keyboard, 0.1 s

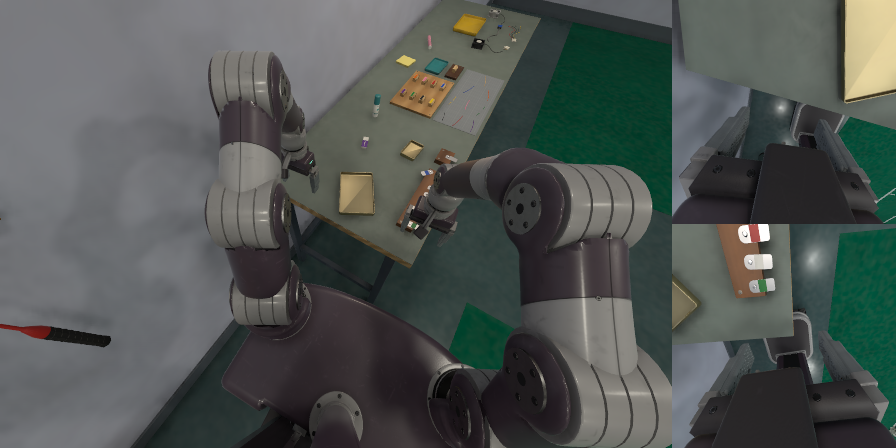R 239 628 339, 0 100 0, 89 0 -45, 94. L -111 625 519, 0 100 0, 89 0 -45, 94. Camera 744, 0 86 51, 100 0 0

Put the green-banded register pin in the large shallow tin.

R> d1 f2 w2 q4
